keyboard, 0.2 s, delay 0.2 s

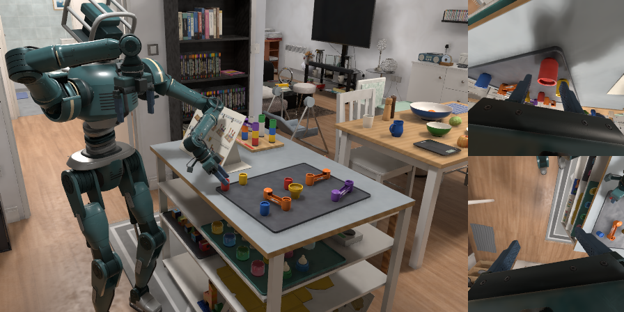R -301 348 1203, 0 100 0, 60 0 80, 110. L -28 722 1525, 64 77 0, 2 -1 100, 56. Base. Camera 779, 0 38 93, 100 -1 0

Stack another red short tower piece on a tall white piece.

L> a1 f4
